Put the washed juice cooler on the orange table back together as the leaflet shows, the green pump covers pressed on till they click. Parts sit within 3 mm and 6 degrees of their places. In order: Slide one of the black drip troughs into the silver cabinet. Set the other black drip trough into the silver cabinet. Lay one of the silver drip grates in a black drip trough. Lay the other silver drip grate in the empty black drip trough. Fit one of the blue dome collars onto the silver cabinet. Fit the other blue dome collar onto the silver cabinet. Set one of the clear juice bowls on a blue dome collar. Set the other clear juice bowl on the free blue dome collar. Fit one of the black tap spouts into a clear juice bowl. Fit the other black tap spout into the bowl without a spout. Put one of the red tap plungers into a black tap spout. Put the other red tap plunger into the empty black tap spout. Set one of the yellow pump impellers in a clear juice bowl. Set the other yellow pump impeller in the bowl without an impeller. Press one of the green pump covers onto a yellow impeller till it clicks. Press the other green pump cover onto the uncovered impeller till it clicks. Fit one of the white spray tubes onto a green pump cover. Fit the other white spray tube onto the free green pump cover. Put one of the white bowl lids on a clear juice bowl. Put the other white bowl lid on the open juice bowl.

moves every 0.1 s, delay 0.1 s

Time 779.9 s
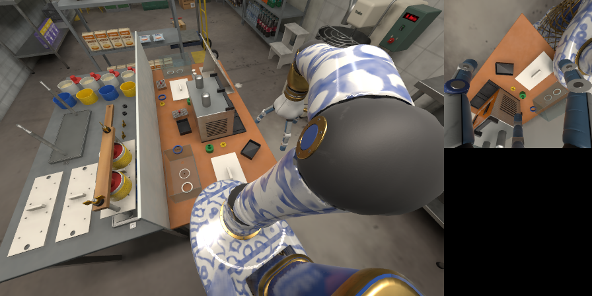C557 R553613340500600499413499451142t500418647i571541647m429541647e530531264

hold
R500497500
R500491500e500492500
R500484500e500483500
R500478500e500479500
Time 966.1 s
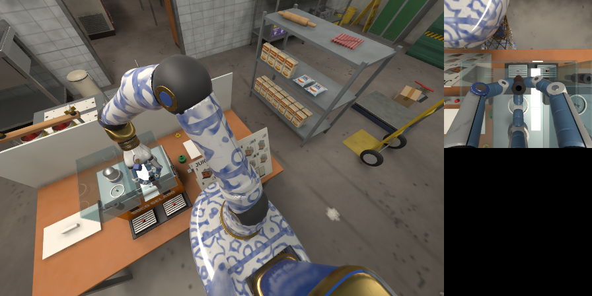C557 R435644306522590462403523496019t500483646i517509646m486509646e485543305

R500502500
R500502500
R500502501
R499501502
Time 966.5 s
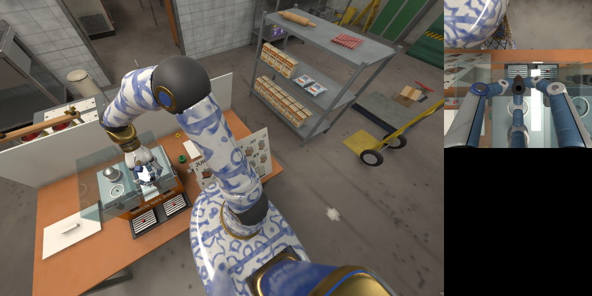C557 R435646305523590462403523496019t500483646i516509646m485509646e484543306

R499500503i492496497
R499500502
R499500502
R499500502
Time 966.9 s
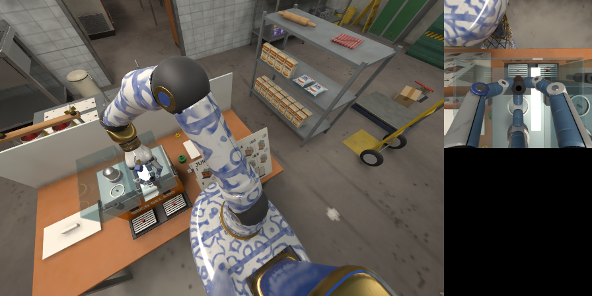C557 R435646306523590462403523496019t500483646i516510646m485509646e484544306

R501500499503500502500
R503500496506500504500
R504500493508500504500
R504501494507500504500
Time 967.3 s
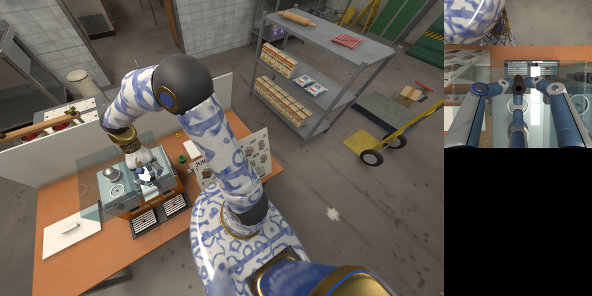C557 R435646306519593468402519497019t500483646i516510646m485508646e485542304

R502505496505500503500
R502509497503500502500
R501510498502500501500
R501510499
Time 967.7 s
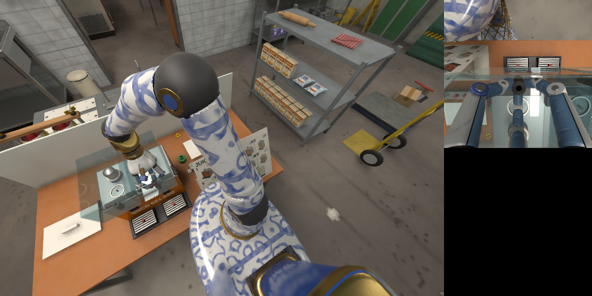C557 R436649304516595474401516498019t500483646i516510646m485508646e488540300

R501511499501500501500
R502510499502500501500
R502506499
hold
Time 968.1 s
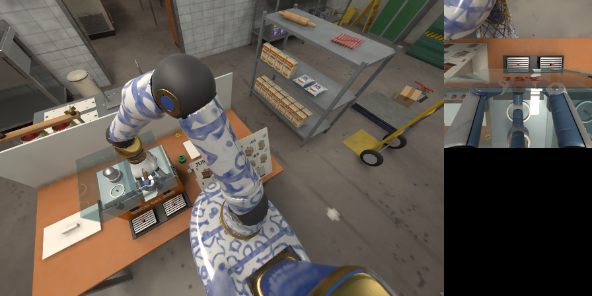C557 R437654304515596476401515498019t500483646i516510646m485508646e487540301

hold
Rt500504498i494496497m505497498
Rt500501499i498499499m502499499
Rt500499500i501500500m499500500
Rt500499500i501501500m499501500
Rt500498500i501501500m498501500
Rt500498500i502501500m498501500
Rt500497500i503502500m497502500
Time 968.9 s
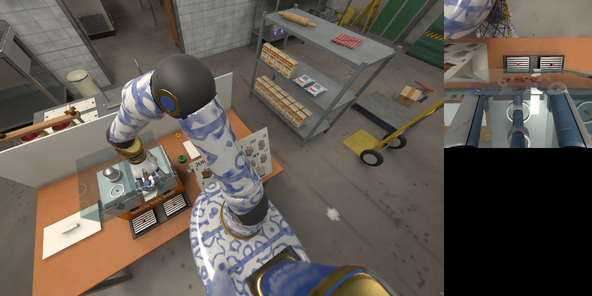C557 R437654304515596476401515499023t500481646i518510647m484509646e486540300

Rt500497500m497502500
Ri501501500
Rt500498500m498501500
hold
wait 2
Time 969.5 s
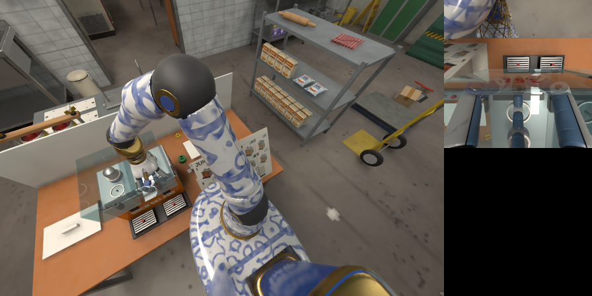C557 R437654304515596476401515499031t500477646i521512647m480512646e486540300

R500487499t500502499i498498499m502499499
R500474499t500505498i493496497m506496497
R500466500t500501500i498499500m501499500
R501460502t500503500i496498499m504498499
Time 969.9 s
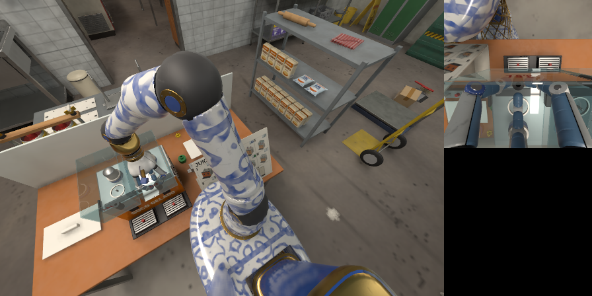C557 R437646303514596477401514499023t500480645i517510645m483510645e489538298

R505452508t500498502i503502502m497502502
R511448516t500498501
R520457529500499500500
R527471540501499500500
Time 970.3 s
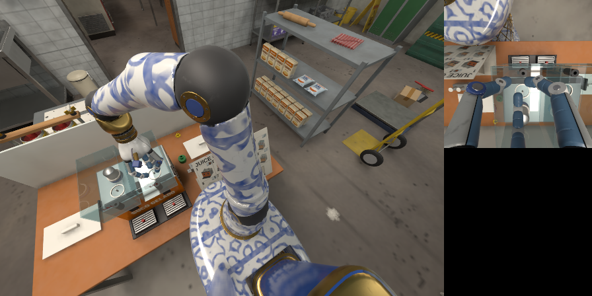C557 R440626309514596477401514499027t500478647i519511647m481511646e498534292

R531488546
R533503549
R531519546
R528532542501500500500
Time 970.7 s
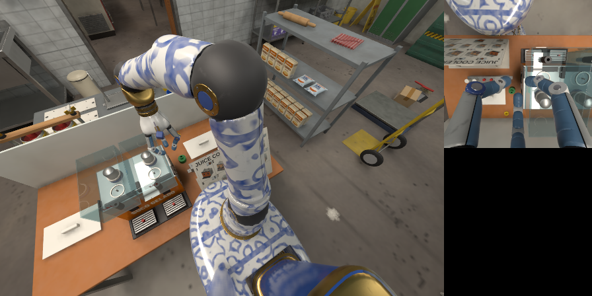C557 R454623328513596477401513498029t500478647i519511647m481511647e503533293

R525541536
R523546532502500500500
R521550529
R519552527
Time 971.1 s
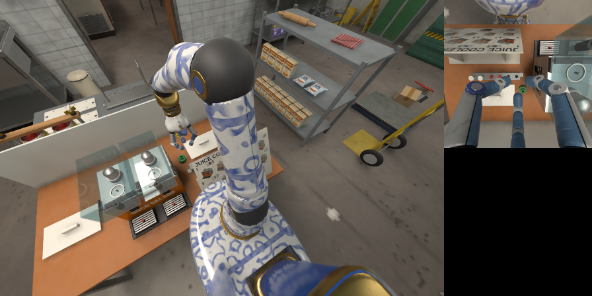C557 R464641343513597477401513499029t500477647i519511647m481511647e501536303

R517555525e488519531
R517555523502500501500
R516555521
R515556520
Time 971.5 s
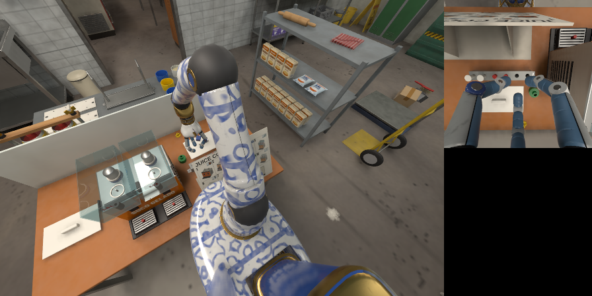C557 R472664354512597478401512498029t500477647i519511647m480511647e497545318

R513555519502500500500
R512552517
R510541513
R507528509502500501500
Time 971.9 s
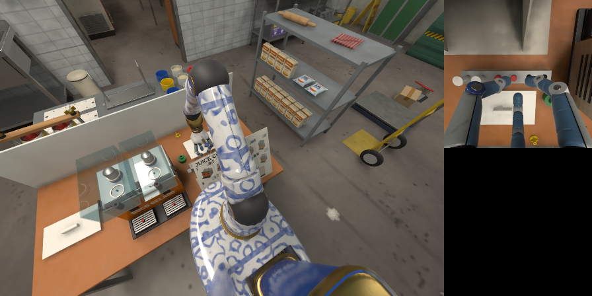C557 R478687361513597478401513499029t500477647i519511647m480511647e493558333

R503514504
R501505501
hold
hold
